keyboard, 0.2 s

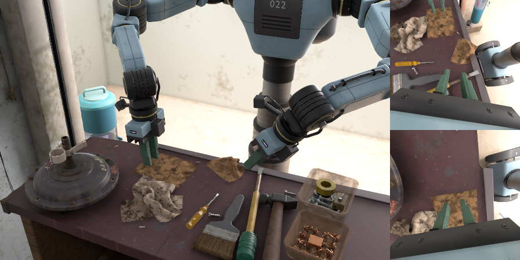R -119 614 875, 7 100 -4, 43 1 90, 26. L 135 553 770, -43 84 32, 73 12 67, 26. Camera 635, 0 52 86, 100 1 0

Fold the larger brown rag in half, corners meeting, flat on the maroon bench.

R> a3 w2 k3 e1 l6 L> a42 f10 w13 i3 q5 j1
